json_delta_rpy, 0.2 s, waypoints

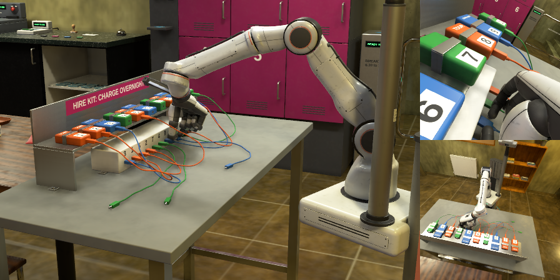R 701 208 845, 18 8 -98, 35 -94 -2, 7, tips 26 46 154, 26 85 156, 9 64 89, -14 61 79, -31 59 72. Base. Camera -797 1453 1401, 70 -66 -28, -68 -73 0

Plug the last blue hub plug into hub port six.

{"arm": {"position": {"x": -13.5, "y": -5.4, "z": -2.1}, "rotation": {"roll": -1.1, "pitch": 0.4, "yaw": 2.5}, "grip": 0.09, "thumb": {"thumb_x": -0.1, "thumb_y": -4.0, "thumb_z": 0.1}, "index": {"index_x": -0.3, "index_y": 2.3, "index_z": 0.2}, "middle": {"middle_x": 0.0, "middle_y": 0.0, "middle_z": -0.1}, "ring": {"ring_x": -0.4, "ring_y": -0.3, "ring_z": 0.1}, "little": {"little_x": 0.9, "little_y": -0.4, "little_z": 0.9}}, "base": {"forward": -0.2, "left": -0.1, "turn_left": 0.0}}
